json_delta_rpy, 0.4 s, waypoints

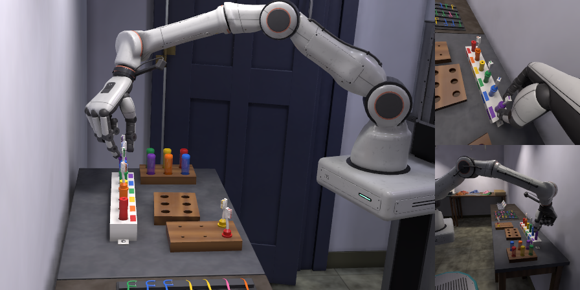R 693 -305 121, -18 13 -98, 90 41 -11, 16, tips 21 36 177, 23 85 179, 9 62 95, -15 59 83, -32 59 76. Base. Camera 1148 1167 588, -43 -86 -28, -90 44 6

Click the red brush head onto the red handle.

{"arm": {"position": {"x": -0.8, "y": 5.0, "z": 59.5}, "rotation": {"roll": 0.3, "pitch": -1.0, "yaw": 1.0}, "grip": 0.20, "thumb": {"thumb_x": 0.2, "thumb_y": -4.7, "thumb_z": -0.5}, "index": {"index_x": -1.0, "index_y": 13.6, "index_z": -0.7}, "middle": {"middle_x": 0.0, "middle_y": -1.0, "middle_z": 8.4}, "ring": {"ring_x": 1.1, "ring_y": -3.1, "ring_z": 8.5}, "little": {"little_x": 1.0, "little_y": -2.0, "little_z": 7.6}}, "base": {"forward": -0.1, "left": -0.2, "turn_left": 0.0}}
